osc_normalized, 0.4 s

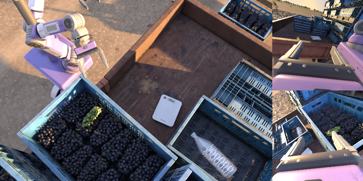R -59 -497 835, -35 -78 -52, -89 46 -8, 94. L 447 61 392, -18 -98 -11, -98 18 4, 94. Camera -335 -914 1820, 30 21 -93, 62 -78 3

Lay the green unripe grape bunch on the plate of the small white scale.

[-0.390, 0.122, 0.097, 0.058, -0.026, -0.334, -1.00, 0.000, 0.000, 0.000, 0.000, 0.000, 0.000, -1.00]
